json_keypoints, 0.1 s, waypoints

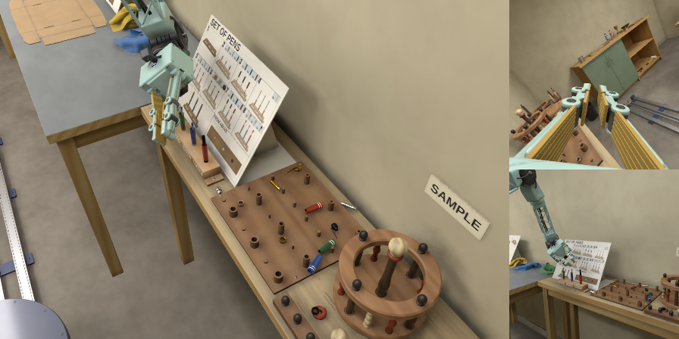R 662 -102 194, -41 -90 -14, -66 40 -64, 17. Camera 453 -895 869, 35 61 -71, 87 -49 0
{"arm": {"points": [711.8, 5.8, 210.1, 674.1, -109.4, 205.6, 650.1, -94.8, 182.2]}}

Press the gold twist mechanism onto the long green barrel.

{"arm": {"points": [734.8, -23.0, 229.5, 675.0, -126.8, 209.6, 658.9, -106.2, 184.1]}}
